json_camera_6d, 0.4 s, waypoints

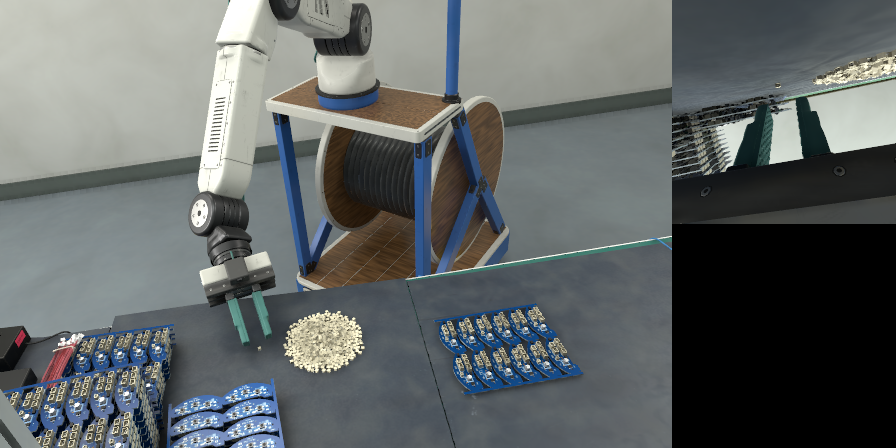R -124 169 798, 36 82 -46, 93 -27 24, 24. Camera 601, -10 -83 -56
{"arm": {"position": [-0.124, 0.169, 0.798], "rotation": [-0.072, 0.510, 0.857, 0.931, -0.273, 0.242], "gripper": 0.024}}

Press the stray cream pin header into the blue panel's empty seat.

{"arm": {"position": [-0.122, 0.183, 0.807], "rotation": [-0.069, 0.513, 0.856, 0.938, -0.260, 0.231], "gripper": 0.014}}
